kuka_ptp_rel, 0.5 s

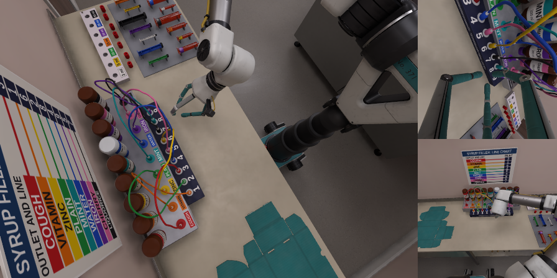R joints 116 61 -123 121 -120 70 -61, 546 -295 126, 52 -18 -83, 47 -75 46, 28, tips 0 -20 200, 18 10 200, -18 10 200. Torso joints 393. Base. Camera 624 -16 784, -18 -20 -96, -88 48 7

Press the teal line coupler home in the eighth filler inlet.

PTP_REL {A1 -2.15, A2 -1.73, A3 0.19, A4 -4.77, A5 -0.66, A6 -2.15, A7 -22.69}
GRIP(28.1)
SET_torso({t1 -1.5})
